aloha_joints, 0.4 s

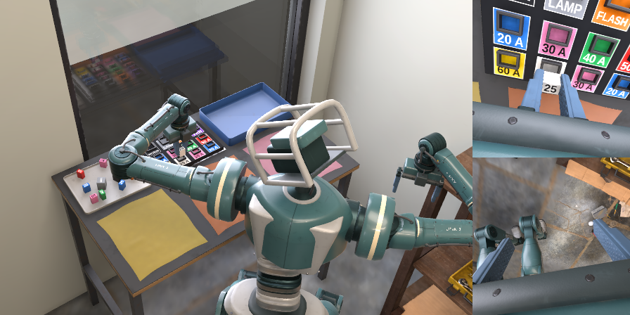R joints 94 79 -74 127 -77 105 -129, 327 -321 153, 0 0 -100, -1 -100 0, 110. L joints 90 93 -88 108 90 -91 69, 349 482 65, 1 0 -100, 81 -59 1, 22. Torso joints 249. Base. Camera -1021 -112 1493, 69 19 -70, 30 -95 3
[1.567, 1.628, -1.538, 1.888, 1.577, -1.591, 1.201, 0.20, 1.648, 1.379, -1.291, 2.218, -1.337, 1.839, -2.260, 1.00, 0.249, 0.000, 0.000, 0.000]

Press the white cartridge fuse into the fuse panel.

[1.557, 1.627, -1.546, 1.885, 1.572, -1.575, 1.198, 0.00, 1.648, 1.379, -1.291, 2.218, -1.337, 1.839, -2.260, 1.00, 0.249, 0.000, 0.000, 0.000]
